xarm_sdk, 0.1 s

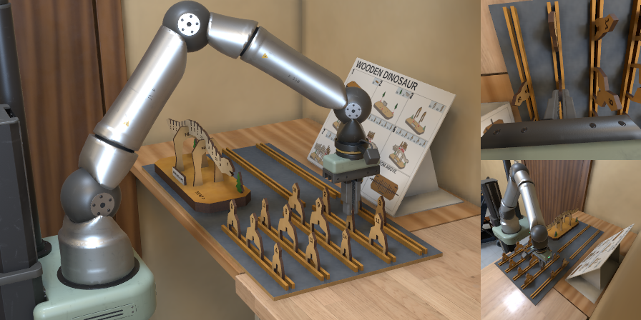R 554 -128 69, 0 0 -100, -100 0 0, 5. Base. Camera -283 -1441 750, 38 86 -34, 91 -42 -3
arm.set_servo_cartesian([554.1, -127.9, 68.6, -180.0, 0.1, -90.2])
arm.set_gripper_position(41)
base.move(0.0, 0.0, 0.0)

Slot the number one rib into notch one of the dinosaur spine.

arm.set_servo_cartesian([553.6, -126.0, 86.8, -180.0, 0.1, -89.9])
arm.set_gripper_position(0)
base.move(0.1, -0.1, 0.0)
